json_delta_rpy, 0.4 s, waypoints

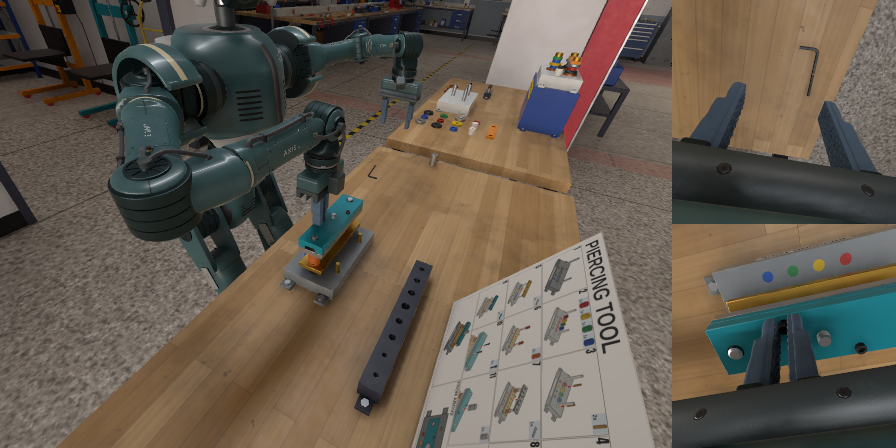R 350 -125 137, 0 0 -100, -2 100 0, 9. L 339 346 205, 0 1 -100, -100 -1 0, 65. Base. Camera 626 -613 549, -35 72 -61, 88 47 6

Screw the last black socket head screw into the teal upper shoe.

{"right": {"position": {"x": -2.0, "y": 0.0, "z": 0.0}, "rotation": {"roll": -0.1, "pitch": 0.2, "yaw": -51.0}, "grip": 0.00}, "left": {"position": {"x": -0.6, "y": 0.0, "z": 0.0}}, "base": {"forward": -0.2, "left": 0.2, "turn_left": 0.0}}
